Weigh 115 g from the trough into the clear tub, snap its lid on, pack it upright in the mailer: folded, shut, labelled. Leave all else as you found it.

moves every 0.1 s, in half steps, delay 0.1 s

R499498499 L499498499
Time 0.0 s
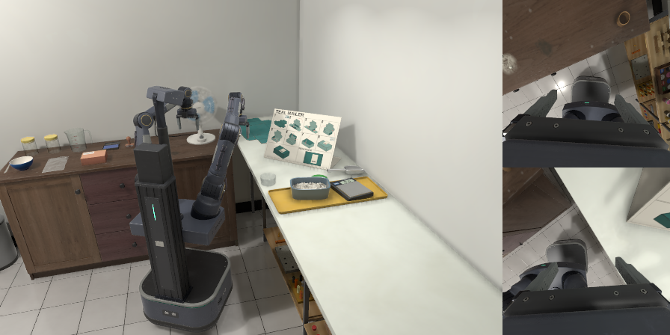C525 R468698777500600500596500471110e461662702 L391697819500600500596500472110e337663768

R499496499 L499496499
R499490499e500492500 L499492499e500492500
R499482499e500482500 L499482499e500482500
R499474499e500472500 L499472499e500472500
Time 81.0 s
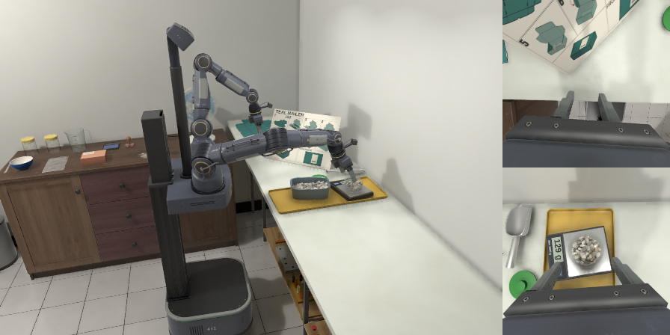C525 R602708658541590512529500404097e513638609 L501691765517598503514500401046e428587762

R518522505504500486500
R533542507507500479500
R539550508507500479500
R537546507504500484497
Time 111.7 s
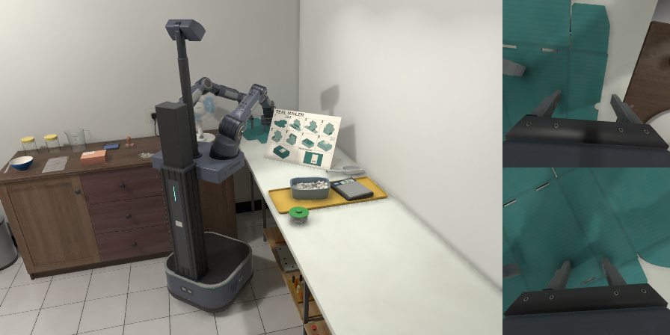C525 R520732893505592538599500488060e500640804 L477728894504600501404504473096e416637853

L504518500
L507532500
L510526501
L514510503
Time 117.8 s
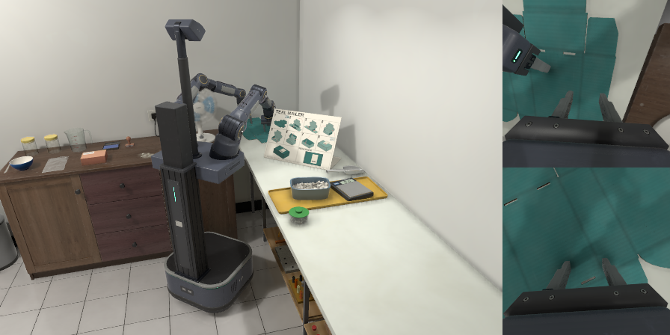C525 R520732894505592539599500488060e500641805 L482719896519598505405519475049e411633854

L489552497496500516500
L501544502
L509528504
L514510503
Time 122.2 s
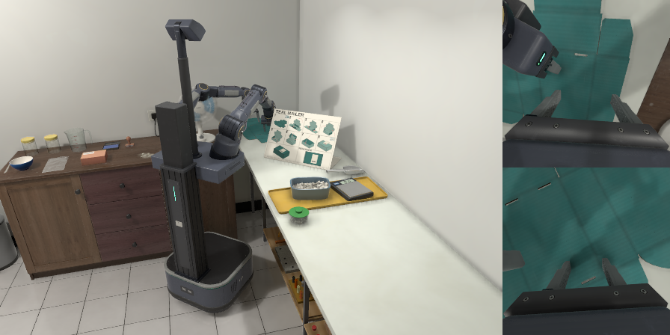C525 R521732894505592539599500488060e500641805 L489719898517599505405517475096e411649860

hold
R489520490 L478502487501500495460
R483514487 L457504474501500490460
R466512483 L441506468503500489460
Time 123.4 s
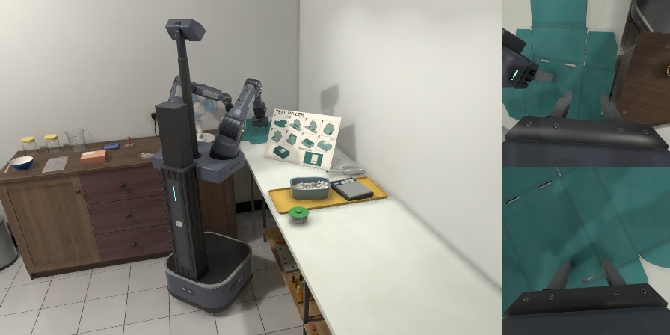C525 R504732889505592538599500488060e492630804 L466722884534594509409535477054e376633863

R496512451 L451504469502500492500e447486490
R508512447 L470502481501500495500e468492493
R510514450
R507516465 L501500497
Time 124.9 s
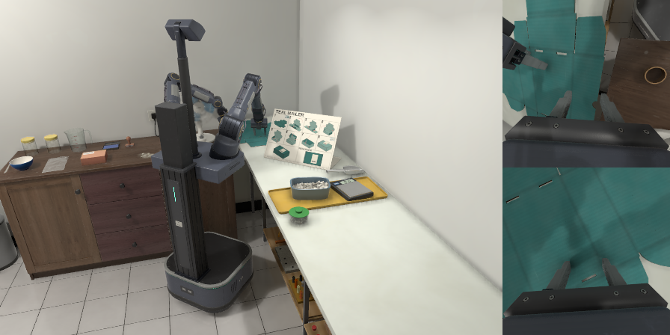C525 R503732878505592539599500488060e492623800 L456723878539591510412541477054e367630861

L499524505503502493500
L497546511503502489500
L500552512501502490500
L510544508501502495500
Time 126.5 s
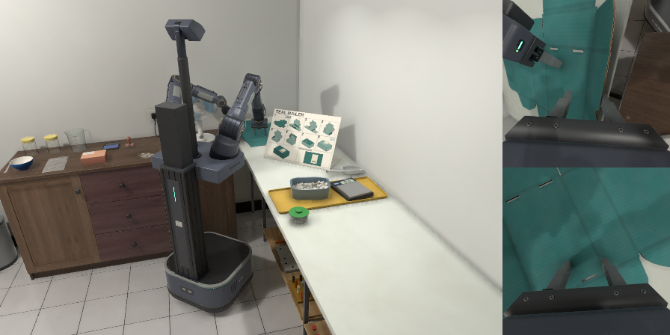C525 R503732878505592539599500487060e492623800 L466722883545589511414546479055e371634863

L574478514
L576498515
L574524514
L563538512
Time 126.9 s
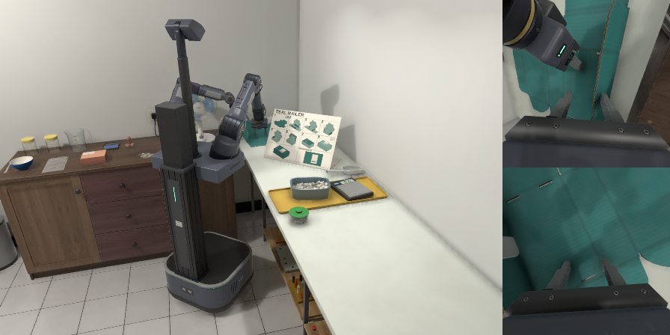C525 R503732878505592539599500487060e492623800 L481718887545589511414546479054e381637864

L539530507
L514508501
L488480495
L469458491500500500500
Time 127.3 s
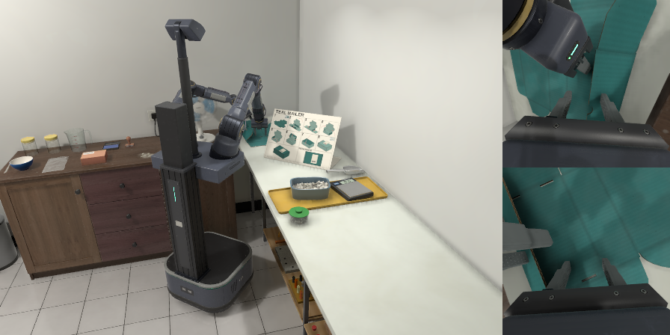C525 R504732878505592539599500487060e492623800 L487722888545589511414546479055e389643865

L452450486499500505500
L441456484496500512500
L433462482496500516500
L436466482496500516500
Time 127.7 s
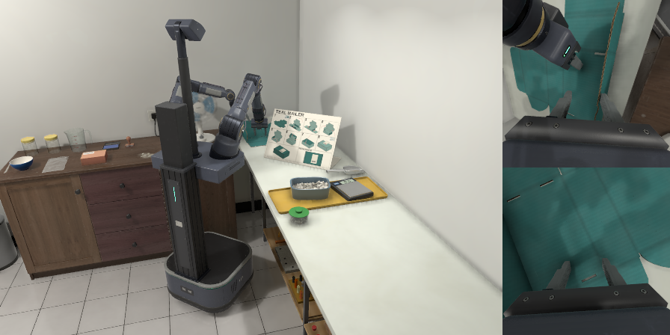C525 R503732878505592539599500487060e492623800 L476712885539591510411541479054e382635863

L458476488497500511500
hold
hold
hold
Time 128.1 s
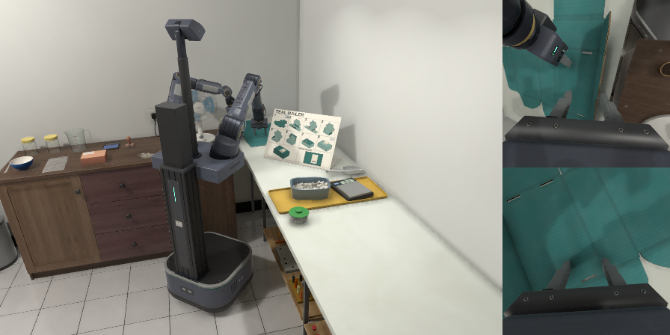C525 R503732878505592539599500487060e492623800 L469709884534594508409535478054e377629861

hold
L485522495499500503482e494514506
L476546491499502505500
L483556494
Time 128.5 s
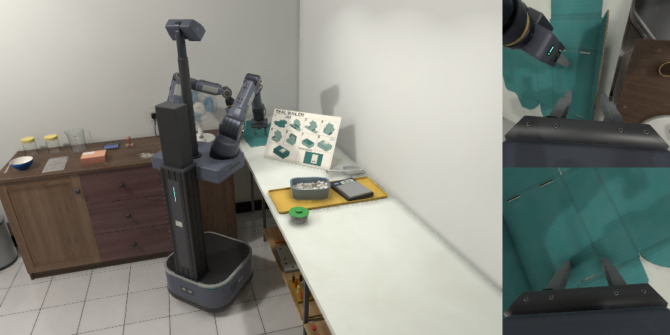C525 R503732878505592539599500487060e492623800 L468710883533594508408534478054e377630861

L502550499499502503460
L512550500501500502464
L515548502
L508528502
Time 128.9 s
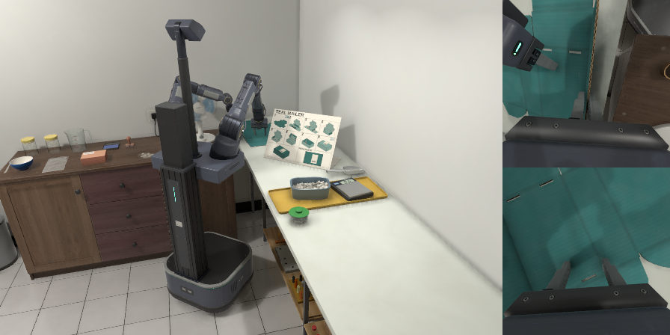C525 R503732878505592539599500488060e492623799 L468723883531595507407532479003e379635864

R495516491 L503520501
R495498491
R493472492
R496436498
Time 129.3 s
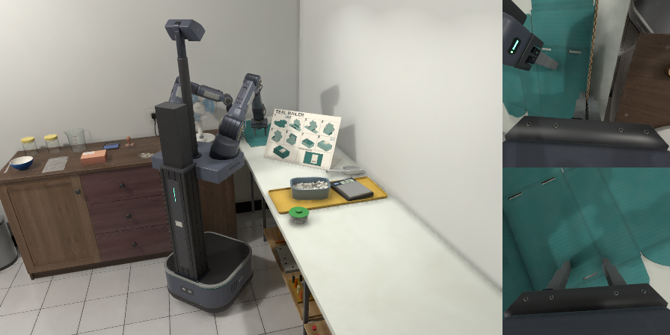C525 R503732877505592538599500488060e493623799 L469723883532594508408533480002e380636864

R499408498 L494520494498500504500
R501400497
R499398498
R502400499
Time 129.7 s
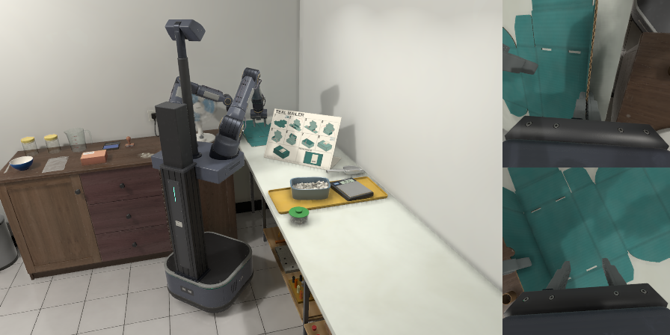C525 R503716877505593538599500488060e491614793 L469723884533594508408534479002e380636864

R500408500
R502440499
R499476498
hold
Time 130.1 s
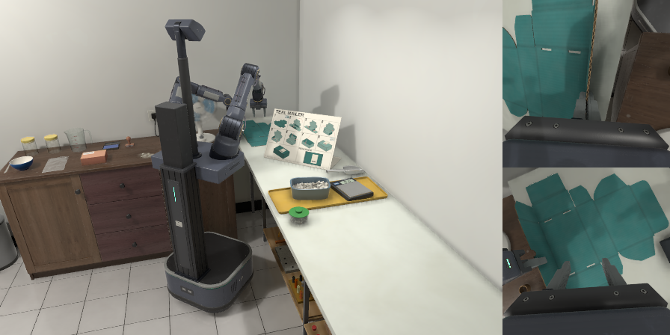C525 R503698877505593537599500488060e490606786 L469723884533594508408534479002e380636864

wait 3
R501500497
R496506493498500501500
R488512484494500506500
R477522474491500508500e518506499
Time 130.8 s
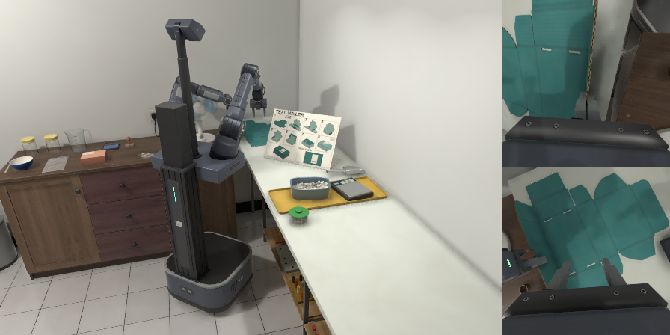C525 R503698876505593537599500488060e490606786 L469723884533594508408534479002e380636864

R468528466487500510500e526508496
R460532456485500514500e529510494
R451534445481500516500e533512492
R446532437479500515500e538514489
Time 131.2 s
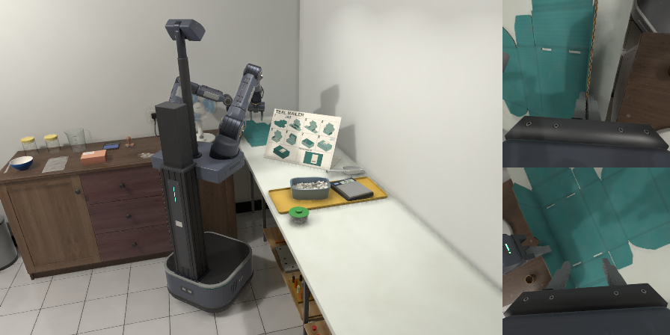C525 R497703871499595530599505488060e494608785 L469723884533594508408534479002e380636864

R442526434479500515500e541516487
R439520429479498515500e546518484
R443510427479498512500e547518481
R442500423480496510500e549520478
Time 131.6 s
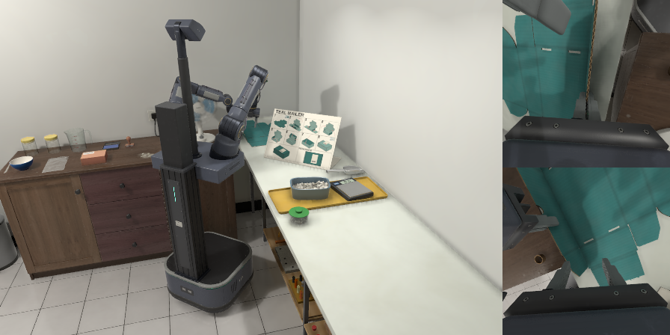C525 R484710856487598514598515486060e502610782 L469723884533594508408534479002e379636864

R449490426482496506500e549520473
R457482428488496503500e548522471
R467476433491496501500e546520468
R476470440495496496500e545522466
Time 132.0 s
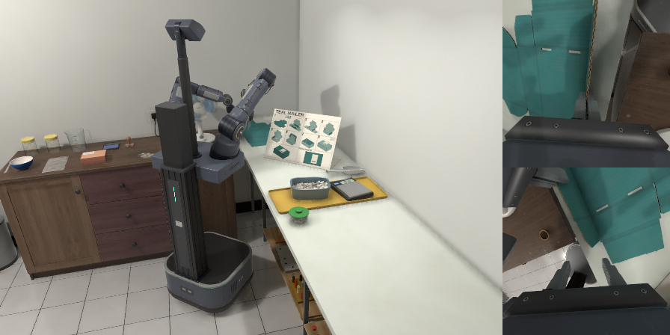C525 R473708840483598501598518487060e513614776 L469723884533594508408534479002e379636864

R484466446500498493500e542522466
R493462453504498491500e540520465
R500462461508500490500e535518465
R506462466512502488500e532516464
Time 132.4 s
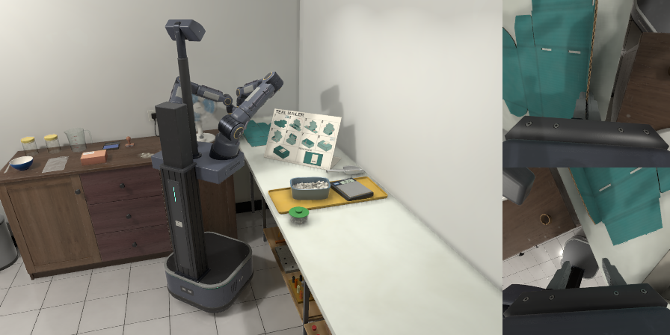C525 R470701829487599501599513489060e521618769 L469723884533594508408534480002e379636864

R511464472513504487500e527516468
R513464478513504487500e524514470
R515468482514506489500e520512472
R513472487513506490500e516510476
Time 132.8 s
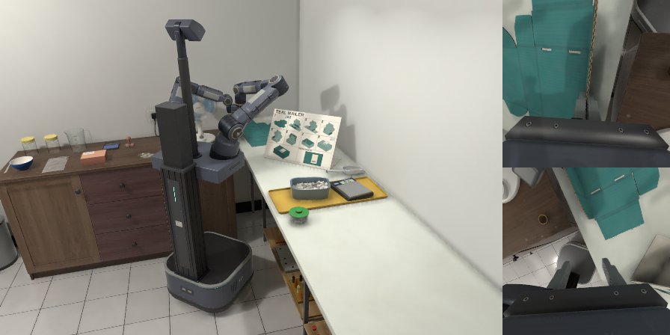C525 R472694823495599509599506487060e527621761 L469723884533594508408534479002e379636864

R513476490512506493500e512508481
R509482492509504495500e508506486
R506488494505502497500e504502491
Re501502497
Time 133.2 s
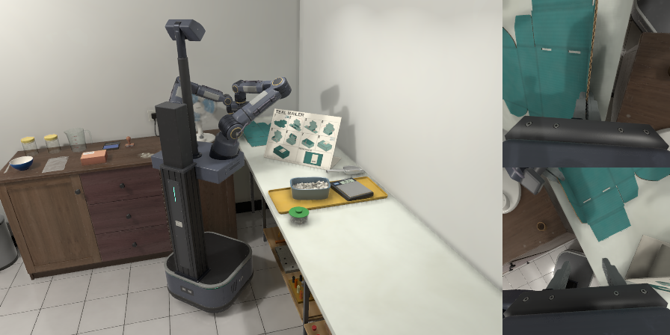C525 R475688821502598519599501483060e530622757 L469723884533594508408534479002e380636864

R500498500502500499500
hold
hold
hold
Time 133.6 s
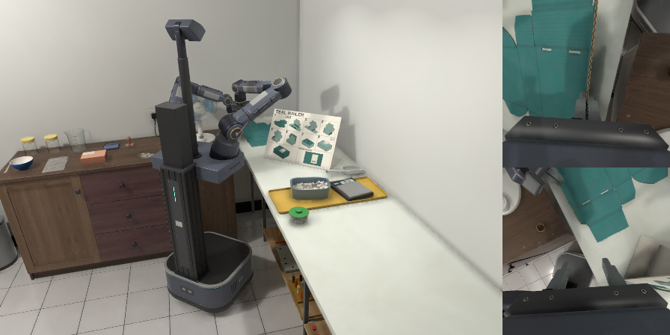C525 R475688821503598521599500483060e530622756 L469723884533594508408534479002e380636864

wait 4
R531500465497504499500 L492502495500500493500
R560502429494508501500e523500405 L490484494503500482500
R574500409494510501500e522504380 L489460493504500479500
R574500409494512501500e513508378 L493440492504500479500
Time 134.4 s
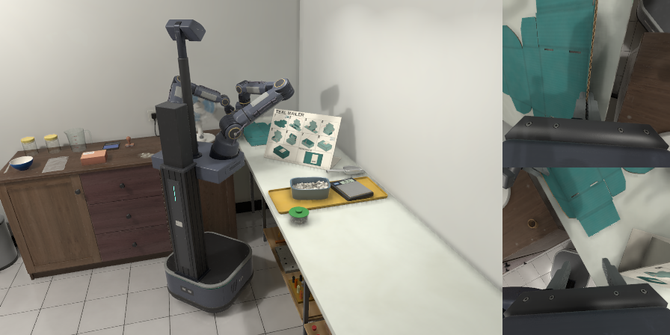C525 R481688814504598519598500480060e532622746 L468722883539592509411540480002e375635864

R575502411494512501500e505512376 L494432494504500479500
R575504411492510502500e498522380 L494430494505500481500
R573504412491510501500e492528386 L496428493504500484500
R575504411491510501500e486536387 L496426493503500482500
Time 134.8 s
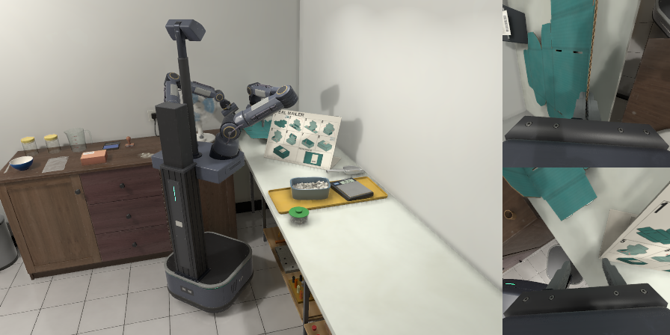C525 R499688794503599513596501472060e534625720 L467707882553584512418554482002e366629861

R575502411494510501500e479542391 L495424496505500481500
R569502417494510501500e473536404 L495432496506500483500
R544500446496508500500e482524443 L498454497503500489500
R516500479e494508485 L498484497
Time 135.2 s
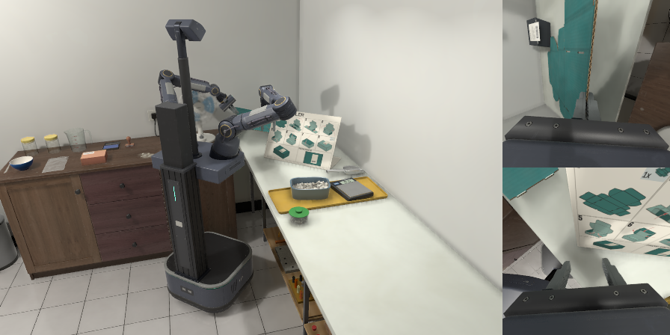C525 R513689778503600509594501466060e530633696 L466694881562577514424563483002e357624856

hold
hold
hold
hold
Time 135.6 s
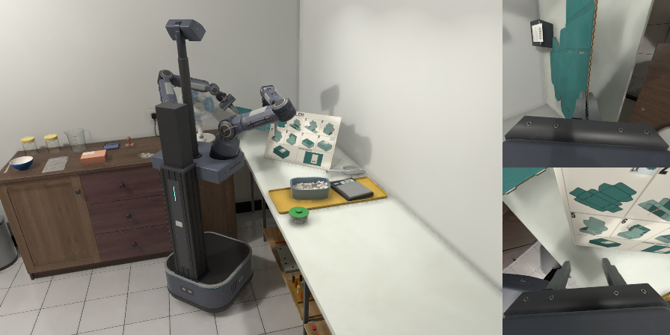C525 R515689775503600508593500464060e529634694 L466692881563576514425564483002e356624856

L496498498
L495498499501500497500
hold
hold
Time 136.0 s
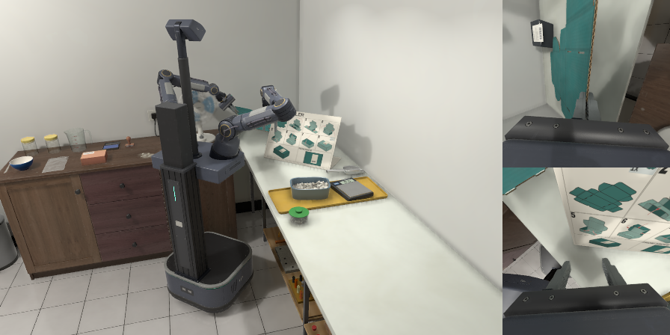C525 R515689775503600508593500464060e529634694 L466692881563576514426565483002e356624856

hold
L498462497502500492500
L497422495505500485500
L496404493505500481500e462482476
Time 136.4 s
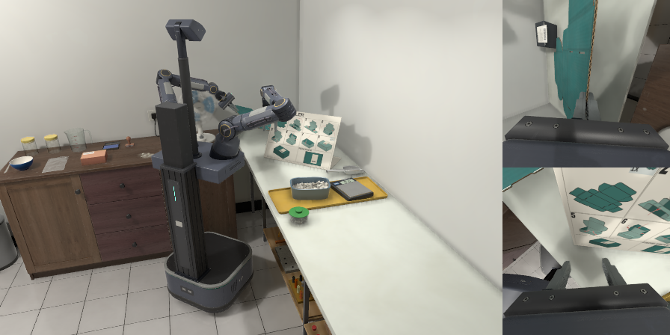C525 R515689776503600508593500464060e529634694 L466687881566574515428568484002e355623855

L498404492505500481500e464488479
L496406493505500481500
L496406493505500481500
L496406493504500479500
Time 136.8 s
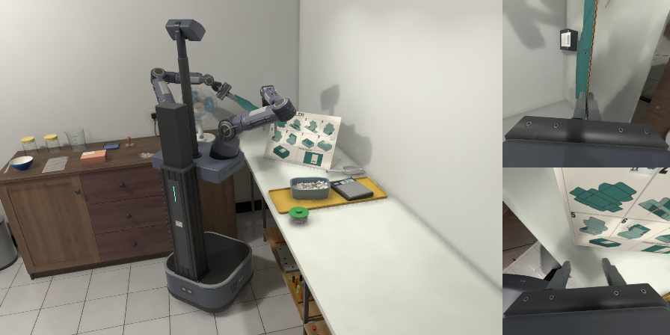C525 R515689775503600508593500464060e529634694 L465667879575564517437577486002e347619850

L497406495505500481500
L497404495505500481500
L496412493505500481500
L495442496
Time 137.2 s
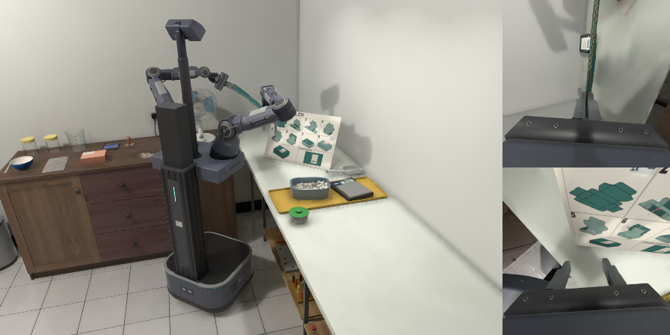C525 R515689775503600508593500464060e529634694 L465650878582555518447584488002e342617845

hold
hold
hold
hold
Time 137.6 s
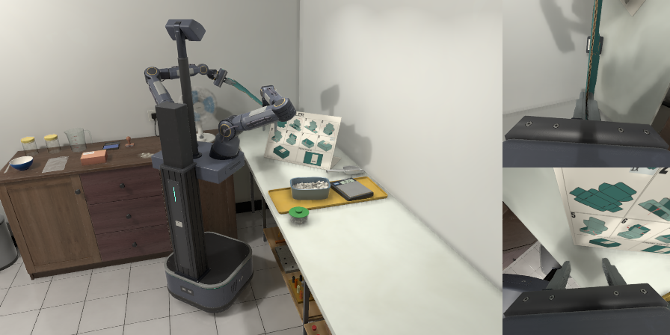C525 R515689775503600508593500464060e529634694 L465643878584550519451586489002e340617844

hold
L499498498
hold
L496480498501498497500
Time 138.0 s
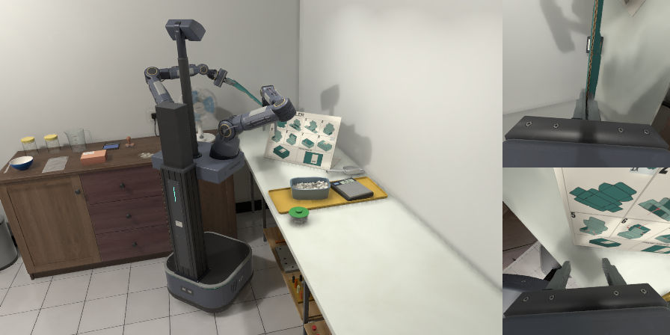C525 R515689775503600508593500464060e529634694 L465643878584550519451586489002e340617844

L491446493501496497500
L487416489502494496500
L486406488502494496500
L486406488502494496500
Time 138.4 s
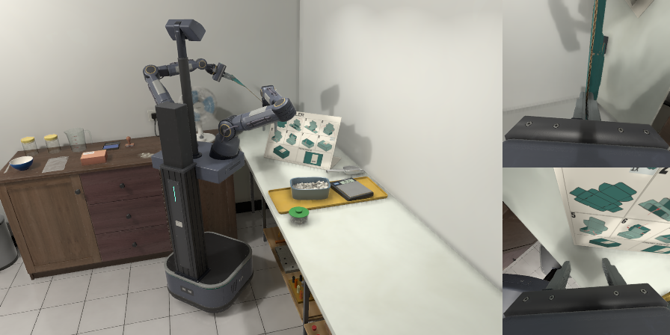C525 R515689775503600508593500464060e529634694 L463634877584549521452587488002e340613840

L487406489
L487406489500496496500
L487404489501494495500e509480480
L486408488502492496500
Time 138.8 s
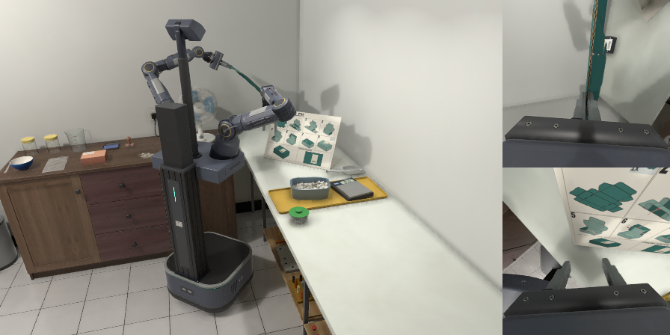C525 R515689775503600508593500464060e529634694 L460612875584547525455588486002e340607835

L483412487502492496500
L479416484501492497500
L475420482501490497500
L473426479501488497500
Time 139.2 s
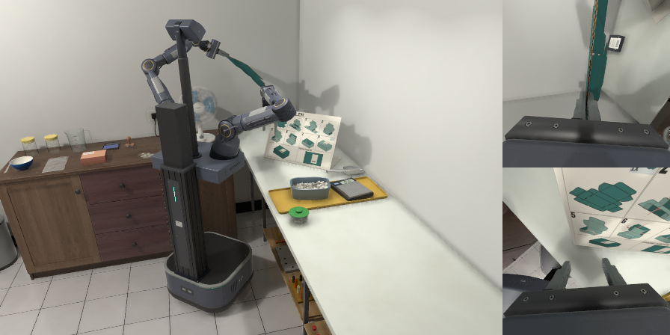C525 R515689775503600508593500464060e529634694 L457596873584546530456589485002e342602829

L466428474501484497500
L460432472502482499500
L457436470502480499500
L458440469502480499500
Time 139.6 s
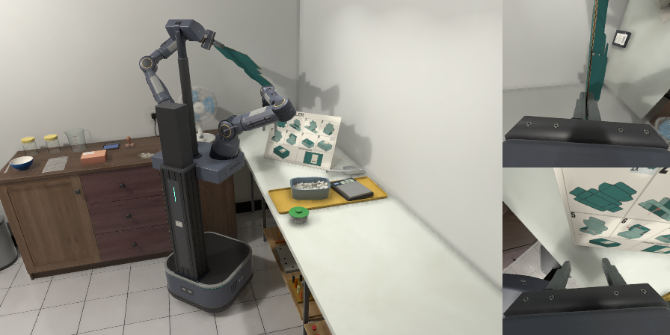C525 R515689775503600508593500464060e529634694 L450579867579546540459589480002e343596818

L457442467502480499500
L465452472500484500500
L479474484
hold
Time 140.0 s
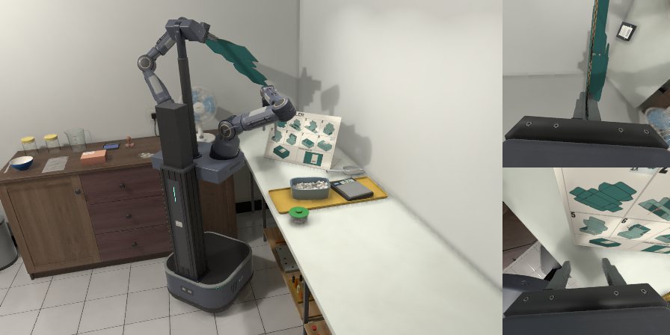C525 R515689775503600508593500464060e529634694 L442569861573546550462589474002e343593811

L498498501501500497500
hold
L497498499502500499500
hold
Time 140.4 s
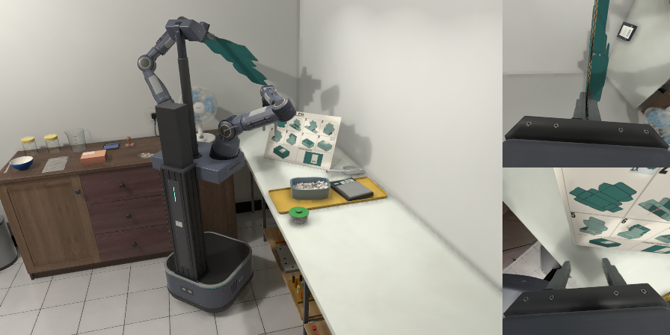C525 R515689775503600508593500464060e529634694 L442569861574545550463589474002e343593811

B498499500
B492496499
B482492497
B472487495
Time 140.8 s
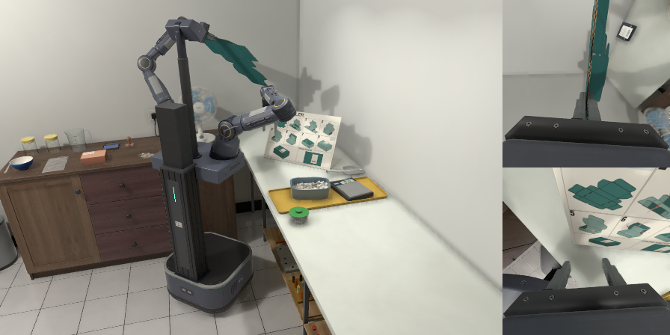C525 R515689775503600508593500464060e529634693 L442569861574545550462589474002e343593810

B463482494
B455478493
B447475492
B442473491
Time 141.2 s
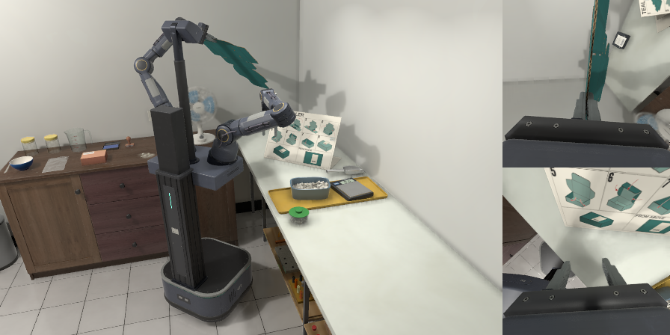C525 R513689753503600508593500462060e526634674 L442569840575545549462589475002e342593795

B439472490
B437471489
B439472490
B440472490
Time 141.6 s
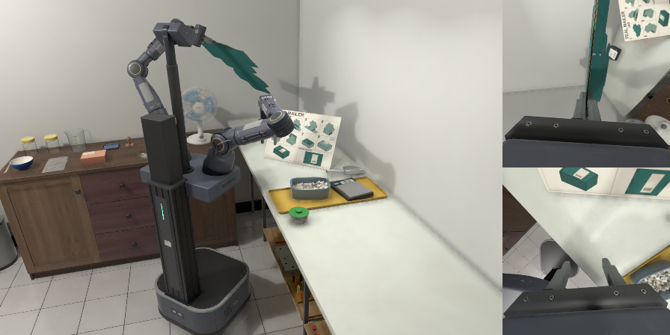C525 R510689721503600508592500460060e521634643 L442568810576545547461589477002e341593769

B443473491
B447475491
B454478493
B463482494
